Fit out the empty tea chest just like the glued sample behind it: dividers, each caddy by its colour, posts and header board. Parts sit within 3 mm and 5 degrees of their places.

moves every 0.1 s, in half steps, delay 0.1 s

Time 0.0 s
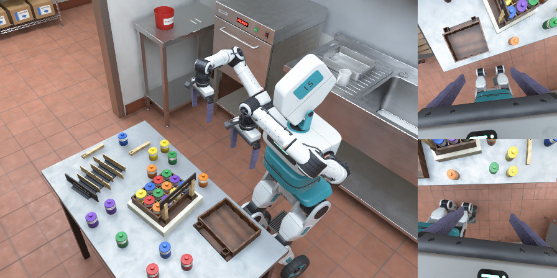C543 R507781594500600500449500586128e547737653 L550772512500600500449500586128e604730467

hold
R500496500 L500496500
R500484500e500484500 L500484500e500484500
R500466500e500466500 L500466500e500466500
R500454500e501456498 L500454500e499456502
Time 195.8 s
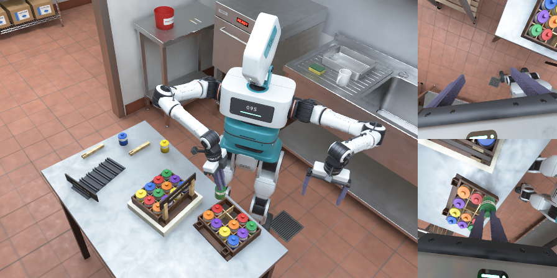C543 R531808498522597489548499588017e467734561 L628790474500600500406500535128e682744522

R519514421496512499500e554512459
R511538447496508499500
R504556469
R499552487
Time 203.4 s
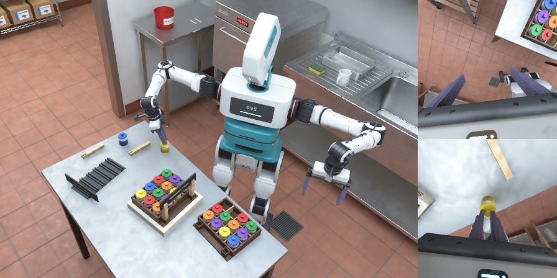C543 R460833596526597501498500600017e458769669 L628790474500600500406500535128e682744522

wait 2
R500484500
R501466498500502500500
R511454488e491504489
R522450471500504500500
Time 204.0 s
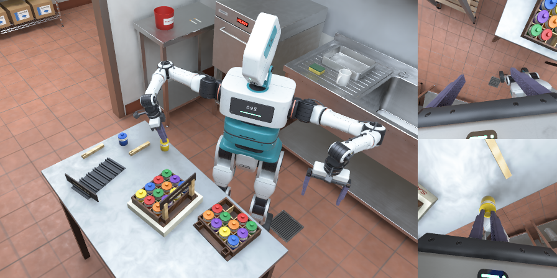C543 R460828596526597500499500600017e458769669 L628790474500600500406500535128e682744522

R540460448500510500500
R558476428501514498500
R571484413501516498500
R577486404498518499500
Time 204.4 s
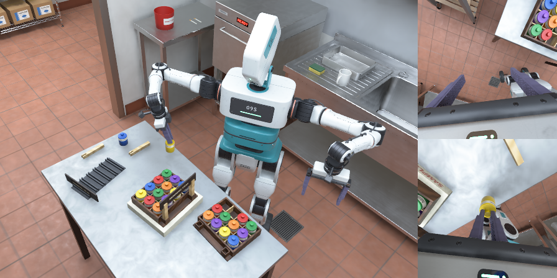C543 R470821583525597499507499600017e451766660 L628790474500600500406500535128e682744522

R580486400498518499500
R580486400498518499500
R580486400497518498500e472456373
R580486400497520498500e484452373
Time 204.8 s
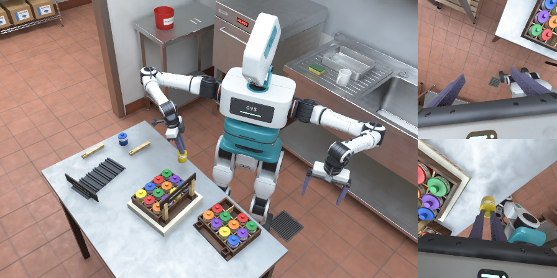C543 R487818562525597496520499598017e440758636 L628790474500600500406500535128e682744522

R580484400496520499500
R580486400498518499500
R579486397498518499500
R579486397498520499500
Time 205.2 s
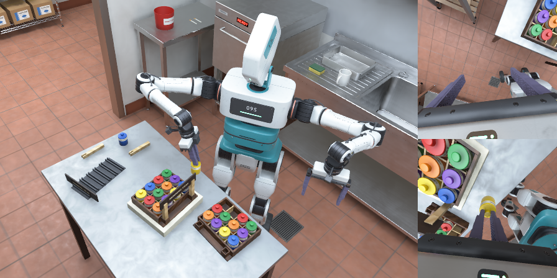C543 R505815540524597493533499594017e439748606 L628790474500600500406500535128e682744522

R581486398496520499500
R580486400496518499500e557472391
R577486400498518499500e567474398
R575486399498518499500e573478407
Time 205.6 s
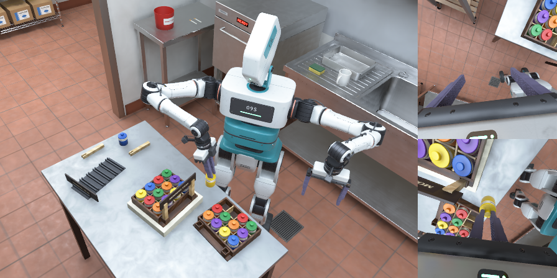C543 R522812519522597489546499589017e449741579 L628790474500600500406500535128e682744522

R568490411496516499500
R556498424496514499500
R539520446498510499500
R522538467498506499500
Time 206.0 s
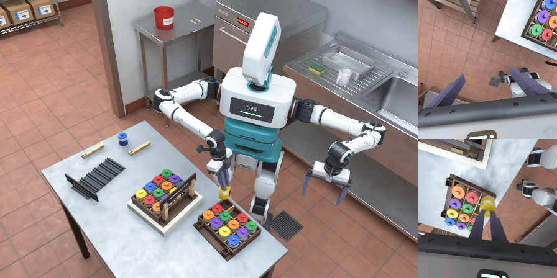C543 R536812502521597487555499583017e464738562 L628790474500600500406500535128e682744522

R507544483
R500534493
R498520499
hold
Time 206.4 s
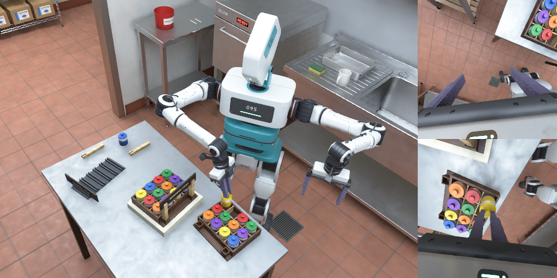C543 R538820499521597486557500582017e468743557 L628790474500600500406500535128e682744522

hold
hold
R498504499
R499508497
R501512498
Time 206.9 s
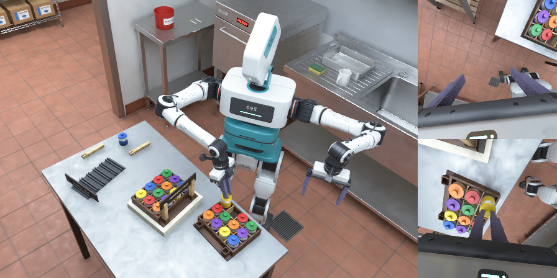C543 R538821499521597486557500582017e468743557 L628790474500600500406500535128e682744522

R500514500
R499516502
R499516502
R500516500
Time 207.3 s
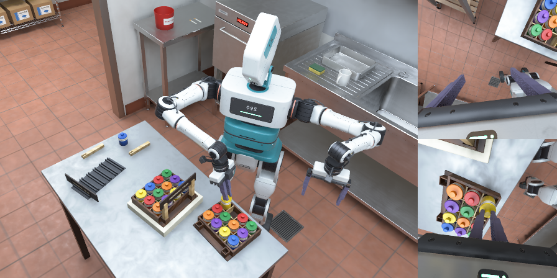C543 R538824498521597486557500582017e468745557 L628790474500600500406500535128e682744522

R500514500
R500510500
hold
hold
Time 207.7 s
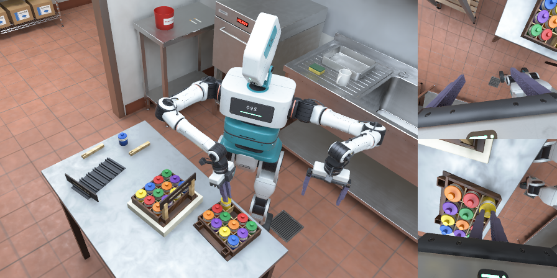C543 R538827498521597486557500582017e468746557 L628790474500600500406500535128e682744522

hold
R500512500
R500522500
R500524500
R501518498498502499515
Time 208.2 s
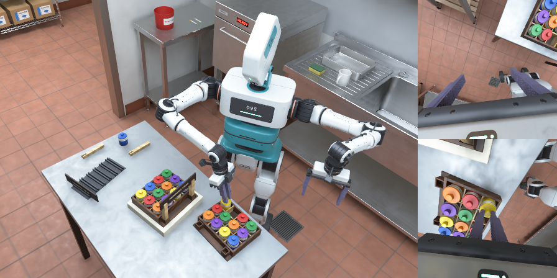C543 R538829499521597486557500583017e468747556 L628790474500600500406500535128e682744522

R500512500
R499504502500500500500
hold
hold
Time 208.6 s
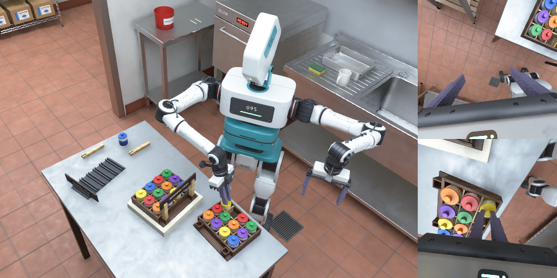C543 R538831498522596485557500582017e468749556 L628790474500600500406500535128e682744522

hold
hold
hold
R501484498
R500466500500500500510
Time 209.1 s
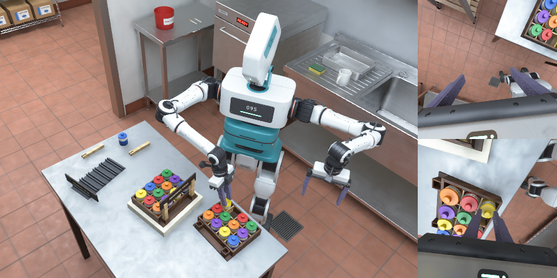C543 R538831499522597485557500582032e468749556 L628790474500600500406500535128e682744522

R499448502
R497442505
R484456520502500501500e483470522
R467476538
